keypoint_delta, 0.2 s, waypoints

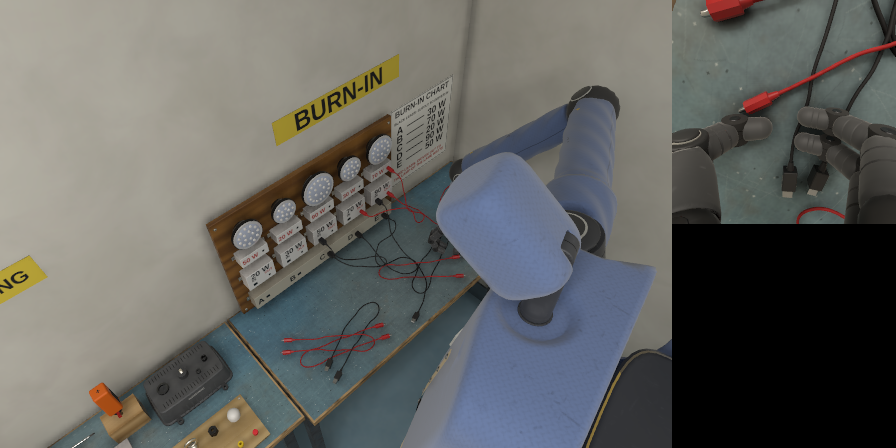R 302 1420 1148, -5 100 -8, -95 -2 32, 24, tips 0 -24 159, 15 23 160, -15 23 160. Base. Camera 1424, -6 73 68, 100 8 0

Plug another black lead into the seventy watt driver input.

R499487503506500500498500502t500500500i500500500m500500500 B500500500
